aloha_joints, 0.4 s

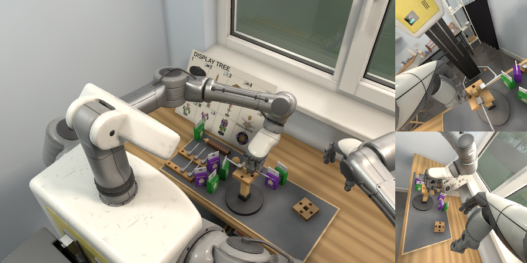R joints 49 76 -45 129 80 -57 13, 568 -243 352, 0 0 -100, 64 77 0, 81, tips 11 2 134, 26 100 135, 7 100 135, -11 44 71. L joints 73 23 -69 82 113 -101 -105, 537 2 220, -3 0 -100, 100 -1 -3, 2, tips 16 -38 134, 17 -63 135, 7 -48 68, -11 -47 60. Torso joints 863. Base. Camera -141 -380 1192, 51 47 -72, 63 -77 -5
[1.279, 0.398, -1.206, 1.431, 1.965, -1.771, -1.841, 0.02, 0.016, -0.038, 0.134, 0.017, -0.063, 0.135, 0.007, -0.048, 0.068, -0.011, -0.047, 0.060, 0.852, 1.333, -0.786, 2.245, 1.388, -0.991, 0.227, 0.79, 0.011, 0.002, 0.134, 0.026, 0.100, 0.135, 0.007, 0.100, 0.135, -0.011, 0.044, 0.071, 0.863, 0.000, 0.000, 0.000]

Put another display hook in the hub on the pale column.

[1.268, 0.410, -1.208, 1.467, 1.931, -1.745, -1.862, 0.00, 0.015, -0.051, 0.130, 0.019, -0.050, 0.131, 0.007, -0.048, 0.068, -0.011, -0.046, 0.061, 0.852, 1.333, -0.786, 2.245, 1.388, -0.991, 0.227, 0.79, 0.011, 0.001, 0.133, 0.026, 0.100, 0.135, 0.007, 0.100, 0.135, -0.011, 0.044, 0.070, 0.863, 0.000, 0.000, 0.000]
